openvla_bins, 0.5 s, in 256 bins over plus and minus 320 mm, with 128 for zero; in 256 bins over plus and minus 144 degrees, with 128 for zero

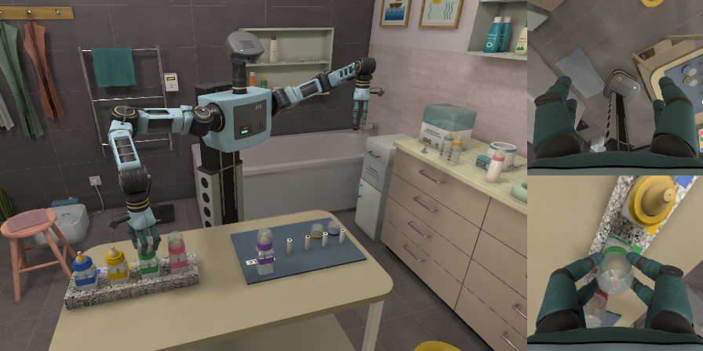R -357 214 1001, 0 91 41, -69 -30 66, 28, tips 19 -22 130, 19 22 130, -19 22 130, -19 -22 130. L 423 -256 1466, 0 91 42, -21 41 -89, 112, tips 19 66 131, 19 -66 131, -19 -66 131, -19 66 131. Base. Camera 757, 0 -91 -42

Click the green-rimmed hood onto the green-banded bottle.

128 122 125 128 128 128 29 128 128 128 128 128 128 128 128 128 128 128 128 128 128 128 128 128 128 255 128 128 128 128 128 128 128 128 128 128 128 128 128 128 128
